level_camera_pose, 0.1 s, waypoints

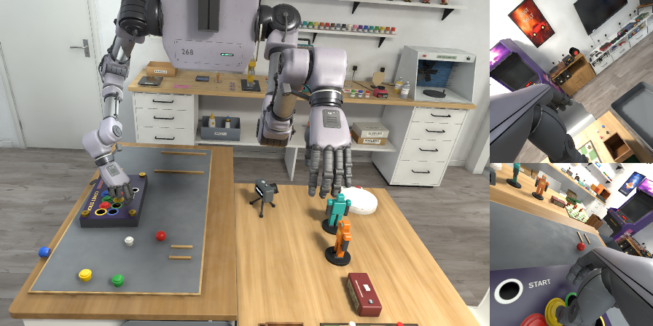R -393 766 1067, -2 100 1, 79 2 -62, 44, tips 17 16 124, 23 75 125, 5 75 125, -11 40 66, -27 38 59. L 163 362 619, 0 100 0, -1 0 100, 96, tips 15 12 123, 26 -105 124, 5 -106 125, -16 -106 122, -40 -102 103. Base. Camera 1723, 3 48 87, 100 -7 0
R402692517498600501579502438044t500500500i500500500m500500500r500500500l500500500 L541590405500600500499500600096t500500500i500500500m500500500r500500500l500500500 B500500500

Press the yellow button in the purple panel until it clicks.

R402696517500600500579500438030t498505501m500501500r500500499l500500499
